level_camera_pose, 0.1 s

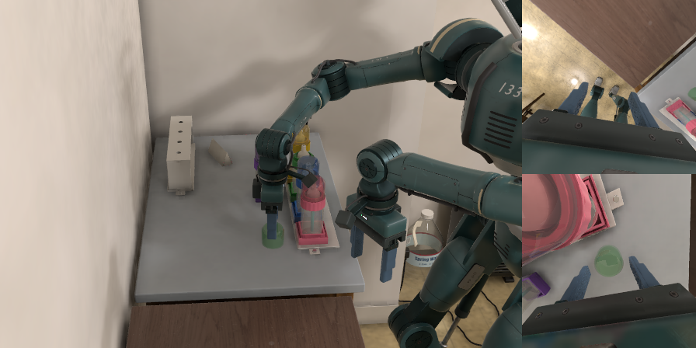R 24 909 1313, 0 100 0, -6 0 -100, 70. L 196 769 989, 1 100 0, -51 0 86, 72. Base. Camera 962, 0 51 86, 100 0 0
R506727578500600500494500400070 L549692497501600500449500586072 B500500500

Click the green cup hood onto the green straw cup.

R506734578500600500494500400070
